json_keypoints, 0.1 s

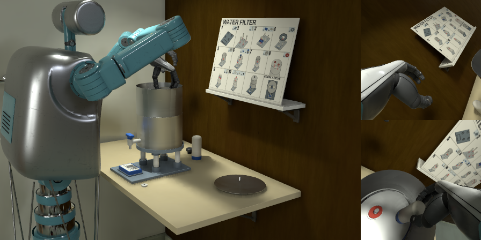R 462 -18 348, -1 -1 -100, 93 -38 -1, 36, tips 14 19 124, 25 69 125, 6 71 125. L 599 182 413, 43 -25 -87, -75 43 -50, 46, tips 15 -16 124, 24 -77 125, 6 -78 126. Base. Camera -395 -1467 618, 53 82 -23, 84 -54 1
{"right": {"points": [464.0, -16.8, 468.4, 436.5, -7.8, 348.7, 488.1, -28.7, 348.2], "thumb": [14.2, 19.4, 124.2], "index": [24.6, 69.0, 124.9], "middle": [6.0, 70.9, 125.4]}, "left": {"points": [547.8, 212.4, 516.7, 574.5, 196.8, 396.2, 624.2, 168.1, 429.0], "thumb": [15.2, -16.5, 124.2], "index": [24.0, -77.5, 125.3], "middle": [6.3, -77.7, 125.5]}, "base": [0.0, 0.0, 0.000]}

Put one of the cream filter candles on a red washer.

{"right": {"points": [463.3, -17.0, 468.4, 443.3, -9.8, 348.5, 480.0, -28.0, 348.3], "thumb": [15.2, 38.1, 120.3], "index": [23.5, 61.6, 123.1], "middle": [5.6, 60.8, 122.4]}, "left": {"points": [548.0, 212.1, 516.7, 574.8, 196.4, 396.2, 624.3, 167.8, 429.0], "thumb": [15.0, -16.8, 124.2], "index": [24.0, -76.8, 125.4]}, "base": [-0.2, 0.0, 0.000]}
